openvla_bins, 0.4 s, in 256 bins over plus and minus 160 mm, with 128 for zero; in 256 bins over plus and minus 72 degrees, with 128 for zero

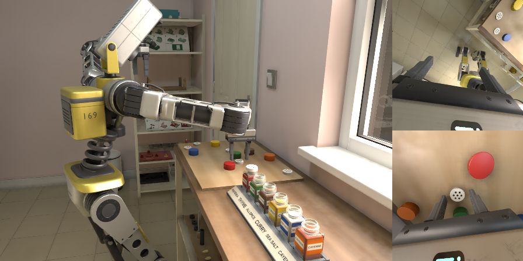R 177 109 1222, -1 97 25, -99 3 -15, 53. L -266 -278 1431, 0 97 25, 58 20 -79, 110. Base. Camera 452, 0 -97 -25

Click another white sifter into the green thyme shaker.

128 135 130 128 128 128 123 128 128 128 128 128 128 255 128 128 128
